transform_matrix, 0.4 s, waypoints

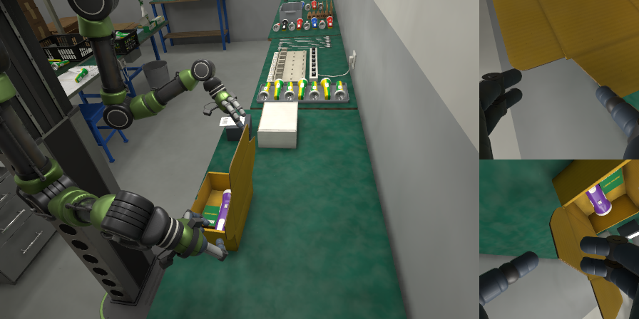R 468 -226 219, 22 64 -74, -81 54 23, 39, tips 0 -29 129, 12 28 131, -12 28 131. L 480 169 284, 63 -71 -30, 5 42 -90, 80, tips 0 49 146, 12 -48 147, -12 -48 147. Base. Camera 669 -631 796, -20 75 -63, 98 17 -11
right matrix: -0.548 -0.807 0.218 0.468 -0.548 0.544 0.636 -0.226 -0.632 0.229 -0.740 0.219; gripper: 0.039; thumb: 0.000 -0.029 0.129; index: 0.012 0.028 0.131; middle: -0.012 0.028 0.131
left matrix: -0.775 0.047 0.631 0.480 -0.556 0.424 -0.715 0.169 -0.301 -0.904 -0.302 0.284; gripper: 0.080; thumb: 0.000 0.049 0.146; index: 0.012 -0.048 0.147; middle: -0.012 -0.048 0.147
base: 0.000 0.000 0.000

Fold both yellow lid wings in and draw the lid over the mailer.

right matrix: -0.432 -0.874 0.224 0.477 -0.605 0.465 0.647 -0.222 -0.669 0.144 -0.729 0.211; gripper: 0.040
left matrix: -0.735 0.527 0.427 0.491 -0.036 0.599 -0.800 0.191 -0.677 -0.603 -0.422 0.266; thumb: 0.000 0.050 0.146; index: 0.012 -0.047 0.146
